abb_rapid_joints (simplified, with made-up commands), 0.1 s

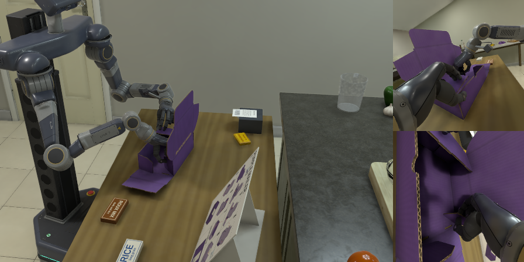R joints 35 45 -70 92 30 -64 -14, 566 -91 38, 31 -23 -92, 63 77 2, 0, tips 17 37 106, 19 51 107, 6 46 61, -10 43 56, -22 42 51. L joints 79 28 -84 99 97 -58 -45, 447 78 84, 8 -70 -71, -62 52 -59, 37, tips 18 -24 123, 23 -74 125, 6 -80 124, -10 -42 58, -21 -41 53. Torso joints 492. Base. Camera 1214 -1364 1008, -33 80 -50, 92 38 0
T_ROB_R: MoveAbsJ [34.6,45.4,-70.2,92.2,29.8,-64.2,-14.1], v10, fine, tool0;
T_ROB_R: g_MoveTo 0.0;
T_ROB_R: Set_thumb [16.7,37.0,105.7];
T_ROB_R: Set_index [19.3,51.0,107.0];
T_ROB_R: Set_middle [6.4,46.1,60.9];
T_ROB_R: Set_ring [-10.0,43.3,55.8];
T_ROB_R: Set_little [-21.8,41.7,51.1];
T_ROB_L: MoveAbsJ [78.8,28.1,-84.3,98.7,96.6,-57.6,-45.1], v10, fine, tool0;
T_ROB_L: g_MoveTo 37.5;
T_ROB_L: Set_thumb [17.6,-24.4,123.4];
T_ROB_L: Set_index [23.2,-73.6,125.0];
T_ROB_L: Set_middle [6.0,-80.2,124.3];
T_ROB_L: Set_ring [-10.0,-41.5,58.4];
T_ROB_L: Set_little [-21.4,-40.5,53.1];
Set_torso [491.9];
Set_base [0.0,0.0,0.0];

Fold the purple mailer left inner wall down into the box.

T_ROB_R: MoveAbsJ [34.6,44.7,-70.9,90.8,29.8,-63.5,-14.5], v100, fine, tool0;
T_ROB_R: Set_thumb [20.9,59.0,90.9];
T_ROB_R: Set_index [24.3,32.0,91.3];
T_ROB_R: Set_middle [6.5,44.6,62.6];
T_ROB_R: Set_ring [-10.2,43.6,55.6];
T_ROB_R: Set_little [-21.2,40.9,51.5];
T_ROB_L: MoveAbsJ [73.1,33.8,-83.5,99.8,91.3,-56.1,-36.9], v300, fine, tool0;
T_ROB_L: g_MoveTo 28.6;
T_ROB_L: Set_thumb [15.6,-27.4,123.5];
T_ROB_L: Set_index [23.2,-72.6,125.0];
T_ROB_L: Set_middle [6.0,-75.2,124.3];
T_ROB_L: Set_ring [-10.0,-41.5,59.4];
T_ROB_L: Set_little [-21.4,-40.5,54.1];
Set_torso [491.0];
Set_base [0.0,0.1,0.0];
